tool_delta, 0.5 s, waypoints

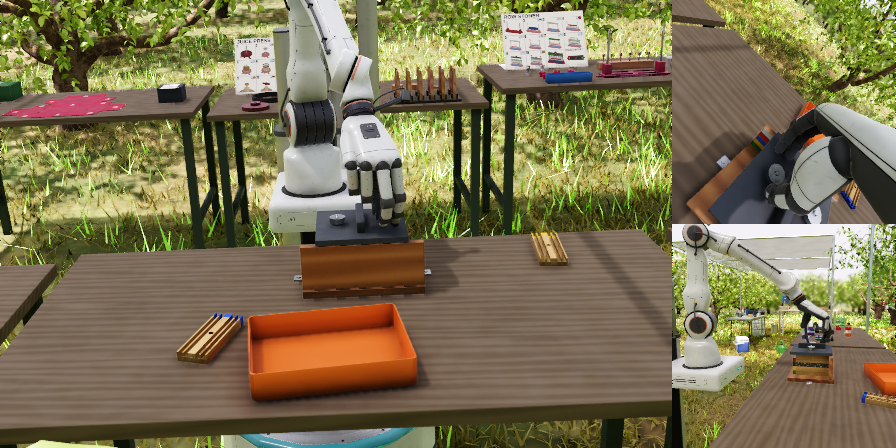R 70 523 1492, 0 100 0, 24 0 -97, 53, tips 20 26 177, 34 99 178, 9 100 178, -14 57 94, -31 55 85. Base. Camera 667, -2 34 94, 100 5 0

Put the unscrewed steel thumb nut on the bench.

R498488499500500499492t501508500i500500500m500500500l501500500 B500500500
